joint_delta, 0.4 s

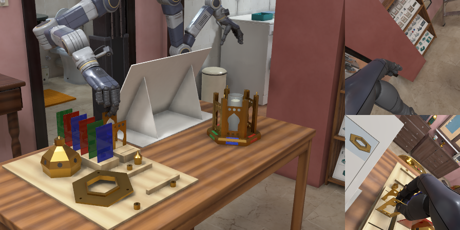R joints 85 69 -77 63 84 -52 -28, 498 -597 137, 10 -1 -99, 99 -6 10, 0, tips 15 40 124, 24 52 125, 6 52 124, -10 40 64, -21 39 58. L joints 79 20 -11 119 9 -102 -3, 244 548 171, 0 0 -100, -50 -86 0, 96, tips 15 12 123, 21 -106 124, 4 -106 125, -13 -107 122, -28 -104 102. Torso joints 607. Base. Camera 1395 -1450 553, -58 75 -33, 79 61 1

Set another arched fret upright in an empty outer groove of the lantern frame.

R480616531545527423605500t502515495i498491496m500493497r500499495l501500497 L499500499499499501500500 B500500500
